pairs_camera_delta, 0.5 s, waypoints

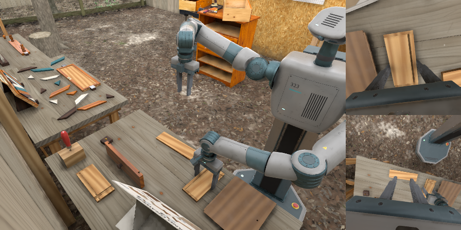R 56 -119 1096, 1 78 62, 77 39 -50, 45. L 153 312 1052, 0 79 62, -70 -44 56, 90. Base. Camera 911, 0 -79 -62

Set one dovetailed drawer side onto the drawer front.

R: position x=-3 y=+7 z=-2 rotation rx=-1.5 ry=+6.0 rz=+2.8 | L: position x=-1 y=-14 z=-11 rotation rx=-0.1 ry=+0.2 rz=-0.1 grip=-10
